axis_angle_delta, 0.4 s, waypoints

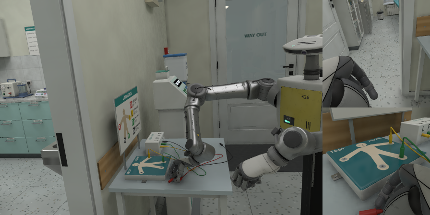R 686 -238 6, 58 3 -82, 5 -100 0, 9, tips 17 33 123, 18 68 124, 7 47 79, -11 44 70. L 601 207 185, -9 -42 -90, -97 22 0, 10, tips 17 -32 123, 18 -70 124, 7 -47 80, -11 -43 71. Base. Camera 1110 829 652, -34 -91 -23, -93 37 -8

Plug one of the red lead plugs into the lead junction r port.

right position: 0.7 0.1 0.0; gripper: 0.9; thumb: 0.0 0.0 0.0; index: 0.0 0.0 0.0; middle: -0.1 0.0 0.1; ring: 0.0 -0.1 0.2
left position: 0.0 0.0 0.0; rotation: 0.97 0.24 0.08 0.1; gripper: 1.0; thumb: 0.0 0.0 0.0; index: 0.0 0.1 0.0; middle: 0.0 0.0 0.0; ring: 0.0 -0.1 -0.1
base: 0.0 0.0 0.0
